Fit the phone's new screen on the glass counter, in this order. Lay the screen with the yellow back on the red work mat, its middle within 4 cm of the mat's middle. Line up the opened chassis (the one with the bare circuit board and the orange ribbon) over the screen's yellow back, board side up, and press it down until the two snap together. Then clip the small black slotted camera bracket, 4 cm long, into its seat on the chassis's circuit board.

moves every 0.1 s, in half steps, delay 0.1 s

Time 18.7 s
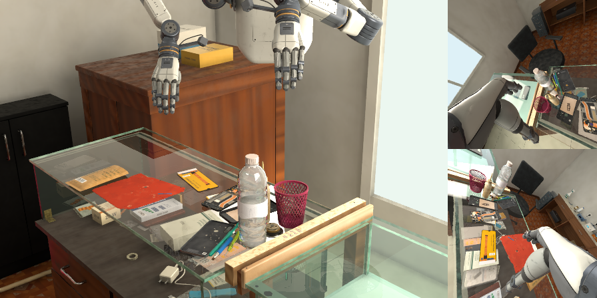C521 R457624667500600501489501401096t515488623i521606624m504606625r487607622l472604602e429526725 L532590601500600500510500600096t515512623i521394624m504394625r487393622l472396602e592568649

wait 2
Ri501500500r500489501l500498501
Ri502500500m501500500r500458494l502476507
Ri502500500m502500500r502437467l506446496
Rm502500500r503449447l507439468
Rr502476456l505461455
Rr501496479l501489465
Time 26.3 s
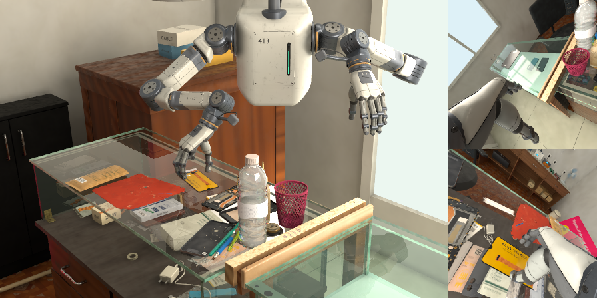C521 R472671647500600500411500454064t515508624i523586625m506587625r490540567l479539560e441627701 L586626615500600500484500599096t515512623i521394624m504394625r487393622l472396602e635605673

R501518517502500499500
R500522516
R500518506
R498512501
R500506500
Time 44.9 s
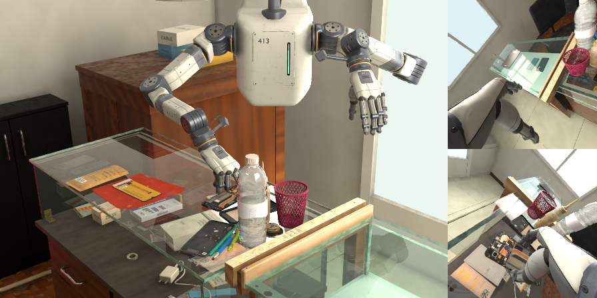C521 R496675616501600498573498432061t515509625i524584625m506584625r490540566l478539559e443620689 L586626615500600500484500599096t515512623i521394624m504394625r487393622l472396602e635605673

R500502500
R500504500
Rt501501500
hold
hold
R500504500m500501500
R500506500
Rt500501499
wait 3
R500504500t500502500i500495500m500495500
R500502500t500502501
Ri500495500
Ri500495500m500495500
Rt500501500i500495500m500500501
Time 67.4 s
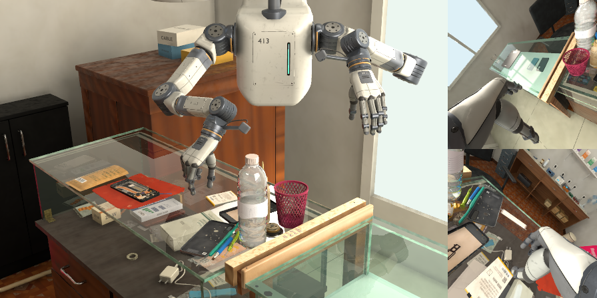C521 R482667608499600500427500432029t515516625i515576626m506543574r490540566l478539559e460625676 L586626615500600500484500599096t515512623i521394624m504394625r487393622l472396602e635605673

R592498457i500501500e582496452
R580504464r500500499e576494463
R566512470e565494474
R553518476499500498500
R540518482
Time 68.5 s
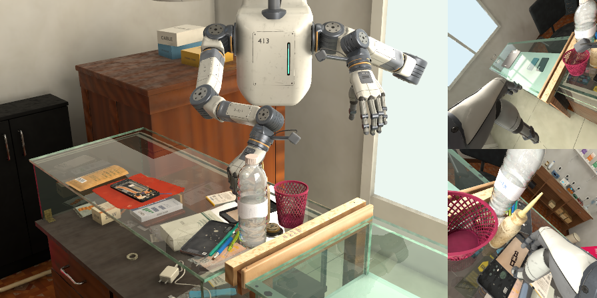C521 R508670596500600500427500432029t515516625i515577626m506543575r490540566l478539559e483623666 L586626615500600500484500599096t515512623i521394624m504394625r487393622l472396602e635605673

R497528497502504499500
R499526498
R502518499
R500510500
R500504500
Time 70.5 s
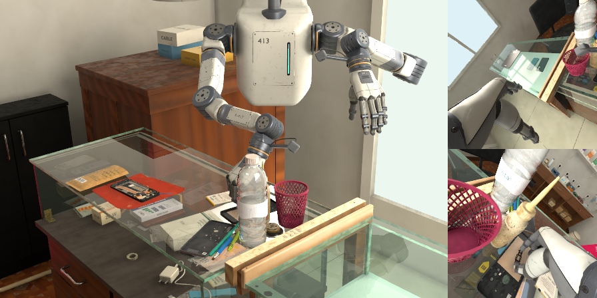C521 R508676595500600500425500433013t515527625i515567627m506543575r490540566l478539559e485624667 L586626615500600500484500599096t515512623i521394624m504394625r487393622l472396602e635605673

Rt500505500i501490499
Rt500502499i501494498
Rt500507498i501490497m500500498r500500498l500501499
R501504502m500500497r500500497l501500497
R501500502r500500497l501501497
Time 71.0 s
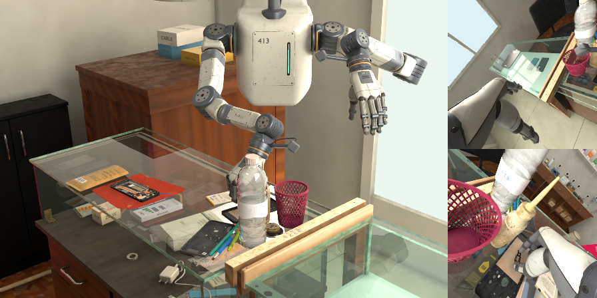C521 R508676595500600500425500433012t515526625i515563626m506544574r490540565l478539559e485624667 L586626615500600500484500599096t515512623i521394624m504394625r487393622l472396602e635605673

R501498502m500500497r500500497
R500494500m500500497r500500497l500500498
R500490500
R500488500m500500497r500501498l500501498
R500488500
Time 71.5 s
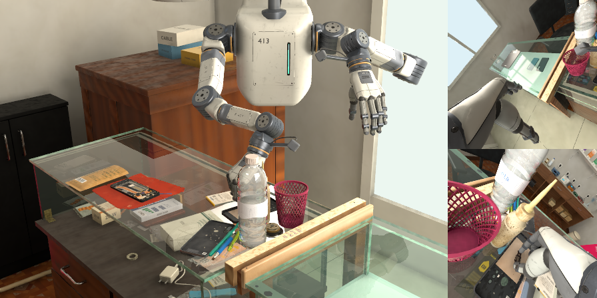C521 R508674596500600500426500433012t515526625i515563626m506544570r490540561l479539555e484624667 L586626615500600500484500599096t515512623i521394624m504394625r487393622l472396602e635605673

R500492500
Rm500500498r500501499
hold
hold
R500488500
R496478501
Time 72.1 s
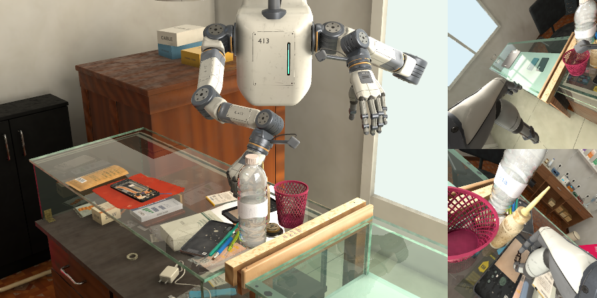C521 R508673596500600500425500433012t515526625i515563626m506544566r490542559l479541554e484624666 L586626615500600500484500599096t515512623i521394624m504394625r487393622l472396602e635605673

R485478504
R472484510
R450492518
R432498525e431506524
R424500530500498500500
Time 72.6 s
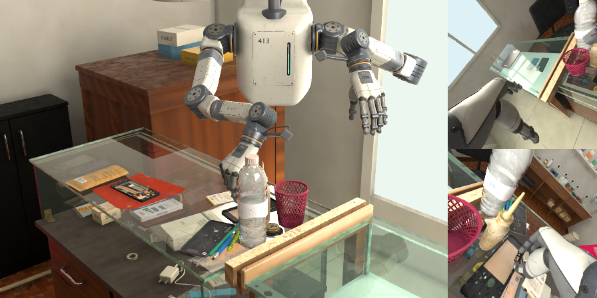C521 R500668599500600500425500433012t515526625i515563626m506544566r490542559l479541554e473624669 L586626615500600500484500599096t515512623i521394624m504394625r487393622l472396602e635605673

R421500530
R421502530
R422500529501498502500
R424500530
R422502531e439488546
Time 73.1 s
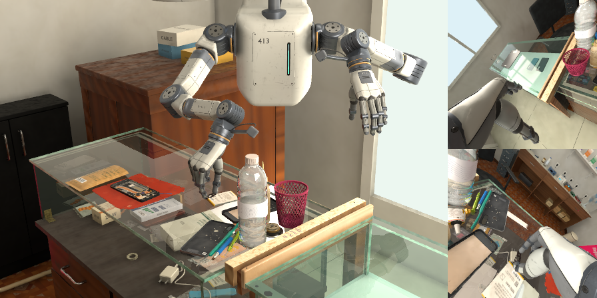C521 R478668607500600500427500432012t515526625i515563626m506544566r490542559l479541554e454625680 L586626615500600500484500599096t515512623i521394624m504394625r487393622l472396602e635605673

R421500530
R422500529
R424500530500498500500
R422500531
R421500530
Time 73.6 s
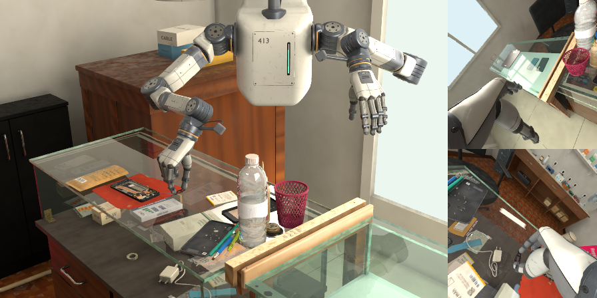C521 R457668616500600500427500431012t515526625i515563626m506544566r490542559l479541554e440620694 L586626615500600500484500599096t515512623i521394624m504394625r487393622l472396602e635605674

R422500529
R422500529
R427502528500498500500
R446512522e477474532
R468518514
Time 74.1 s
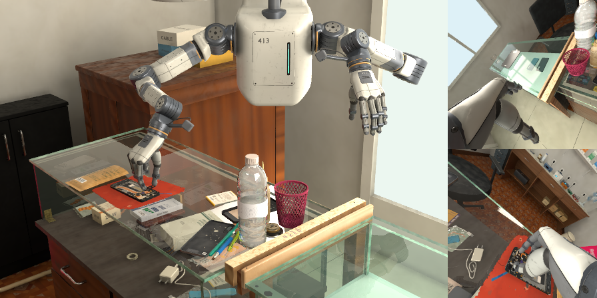C521 R436669623500600500428500431012t515526625i515563626m506544566r490542559l479541554e431613706 L586626615500600500484500599096t515512623i521394624m504394625r487393622l472396602e635605674

R485514504
hold
R500500500
hold
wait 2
R506502495
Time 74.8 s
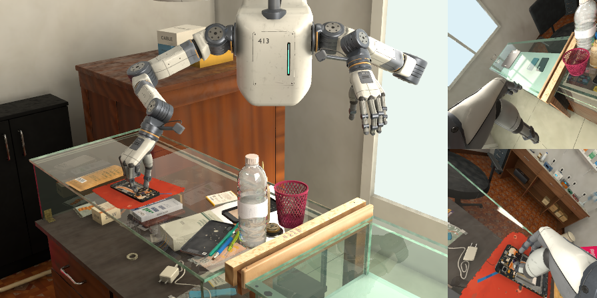C521 R433671625500600500428500431012t515526625i515563626m506544566r490542559l479541554e431613707 L586626615500600500484500599096t515512623i521394624m504394625r487393622l472396602e635605673

R509504489
R513506487
R511504488
R512504490
R512504490
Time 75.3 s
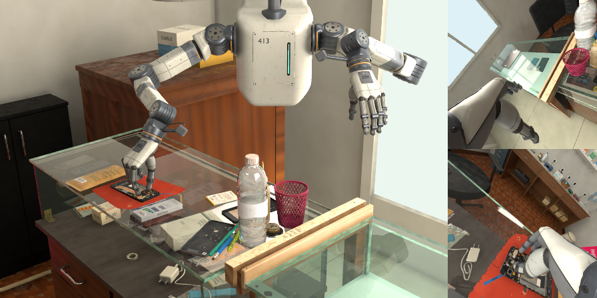C521 R436672622500600500428500431012t515526625i515563626m506544566r490542559l479541554e433615704 L586626615500600500484500599096t515512623i521394624m504394625r487393622l472396602e635605673

R506506492
R502506496
hold
R501502502
R500502503
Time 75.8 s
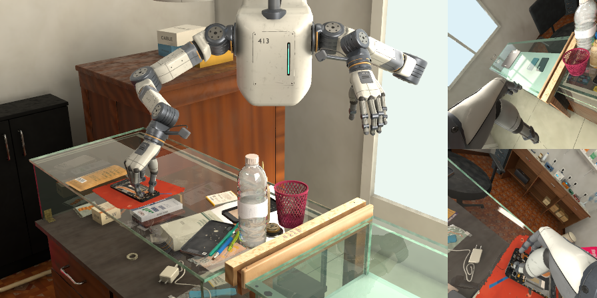C521 R437673620500600500428500431012t515526625i515563626m506544566r490542559l479541554e434616702 L586626615500600500484500599096t515512623i521394624m504394625r487393622l472396602e635605673

hold
R497500500
R499500498
R500500497
R502500499
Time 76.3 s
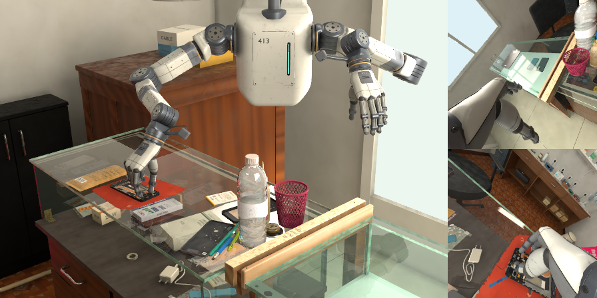C521 R437673621500600500428500431012t515526625i515563626m506544566r490542559l479541554e434616702 L586626615500600500484500599096t515512623i521394624m504394625r487393622l472396602e635605673

R503502500
R501502502
hold
R498500501
R497502500
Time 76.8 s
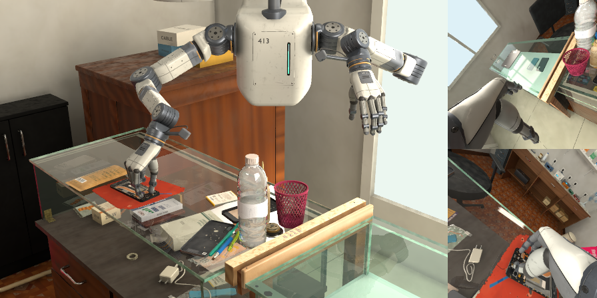C521 R437674621500600500428500431012t515526625i515563626m506544566r490542559l479541554e434616703 L586626615500600500484500599096t515512623i521394624m504394625r487393622l472396602e635605673

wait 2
R500502500
R501504502
R501506502
hold
R501506502500500500500
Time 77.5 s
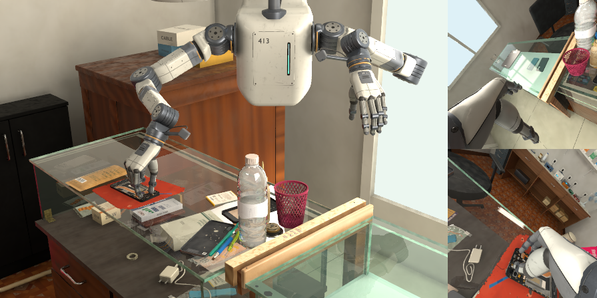C521 R437674621500600500428500431013t514526625i515563626m506544566r490542559l479541554e434617703 L586626616500600500484500599096t515512623i521394624m504394625r487393622l472396602e635605673

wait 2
R501508502
R501510502
R503514503
R501516504
R501518504
R501522504
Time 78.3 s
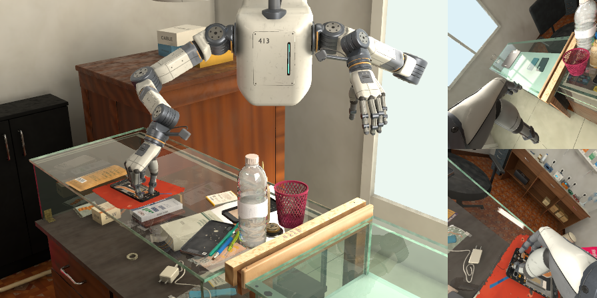C521 R437674621500600499428499431013t514526625i515563626m506544566r490542559l479541554e434617703 L586626616500600500484500599096t515512623i521394624m504394625r487393622l472396602e635605673

R502524506
hold
R502526506
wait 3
R501520504
R501514504
R500508503
R501504502
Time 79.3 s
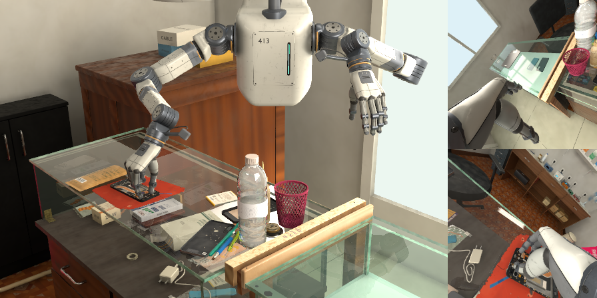C521 R437674621500600500428500431013t514526625i515563626m506544566r490542559l479541554e434617703 L586626616500600500484500599096t515512623i521394624m504394625r487393622l472396602e635605673

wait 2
R500500500
R500496500
R500494500
R500492500
hold
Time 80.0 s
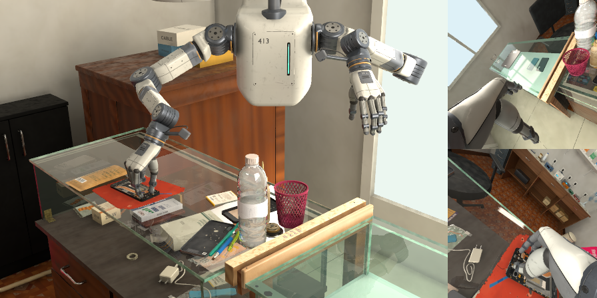C521 R437673621500600500428500431013t514526625i515563626m506544566r490542559l479541554e434616703 L586626615500600500484500599096t515512623i521394624m504394625r487393622l472396602e635605673

hold
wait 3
R500502500
R500504500
R500506500
R500506500
